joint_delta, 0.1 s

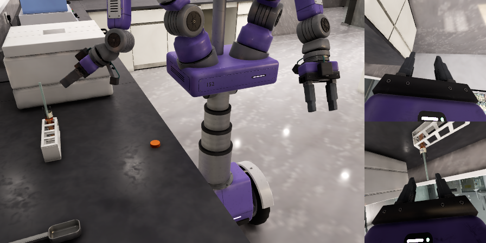R joints 71 11 10 137 65 -58 -21, 79 -596 222, -38 -73 -57, 88 -47 0, 50. L joints -47 44 -39 118 -56 -7 58, 522 42 204, 55 -15 -82, 27 96 1, 50. Torso joints 286. Camera 1088 -599 588, -81 32 -49, 37 93 -1

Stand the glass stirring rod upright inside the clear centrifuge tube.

done
